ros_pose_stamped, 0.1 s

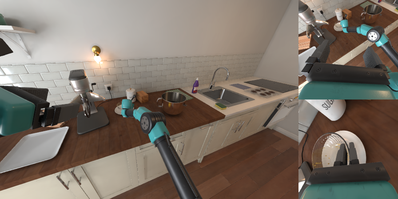R 955 -3 64, 79 -12 -60, -37 -87 -32, 10. L 323 170 487, 84 -36 -40, -48 -84 -25, 94. Camera 59 -19 618, 86 -18 -48, -21 -98 0
right_pose: {position: {x: 0.9549, y: -0.0034, z: 0.0638}, orientation: {x: -0.859, y: 0.248, z: -0.445, w: 0.059}}
right_gripper: {position: 0.0101}
left_pose: {position: {x: 0.3228, y: 0.1697, z: 0.4870}, orientation: {x: 0.787, y: -0.281, z: 0.548, w: 0.035}}
left_gripper: {position: 0.0940}

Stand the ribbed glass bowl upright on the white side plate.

right_pose: {position: {x: 0.9552, y: -0.0023, z: 0.0621}, orientation: {x: -0.859, y: 0.248, z: -0.445, w: 0.059}}
right_gripper: {position: 0.0000}
